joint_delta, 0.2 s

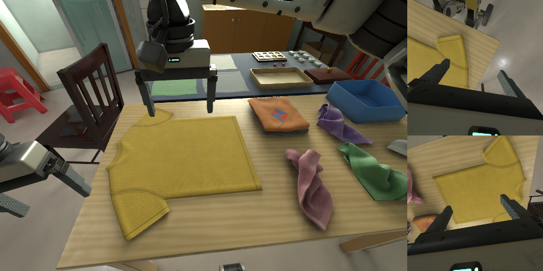R joints 107 12 -87 90 -73 97 -101, 404 11 1030, 0 0 -100, 0 100 0, 110. L joints 38 78 -31 136 98 -97 64, 280 268 923, -7 -15 -99, -17 98 -14, 110. Torso joints 360. Base. Head -6 46. Camera 120 -8 1234, 69 -7 -72, -10 -99 0

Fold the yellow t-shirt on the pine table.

L587429392522464489566500 B500500500
